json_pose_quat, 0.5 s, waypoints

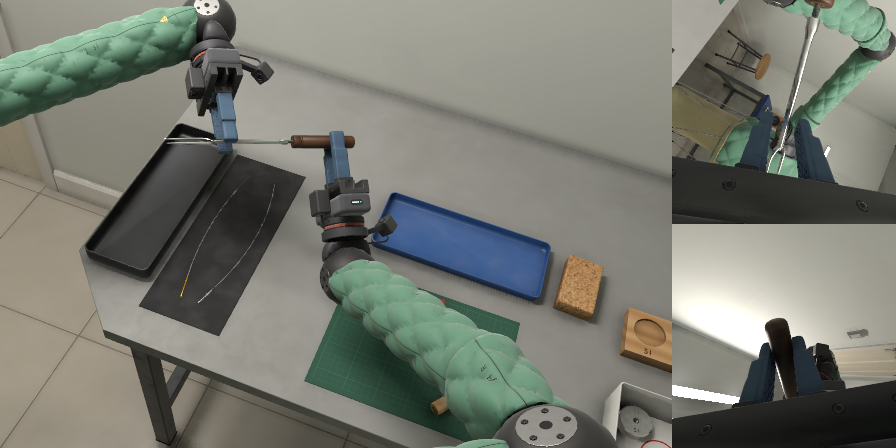R 835 -466 251, 82 29 49, 37 36 -85, 18. L 768 -318 284, -89 -37 -27, -17 -29 94, 24. Camera 55 -527 1018, 63 3 -78, 16 -98 9
{"right": {"position": [0.835, -0.466, 0.251], "rotation": [0.755, -0.380, 0.336, -0.417], "gripper": 0.018}, "left": {"position": [0.768, -0.318, 0.284], "rotation": [0.465, 0.705, -0.373, -0.384], "gripper": 0.024}}

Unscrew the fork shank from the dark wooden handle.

{"right": {"rotation": [0.753, -0.381, 0.338, -0.417], "gripper": 0.000}, "left": {"position": [0.766, -0.320, 0.288], "rotation": [0.034, 0.843, -0.520, -0.136]}}
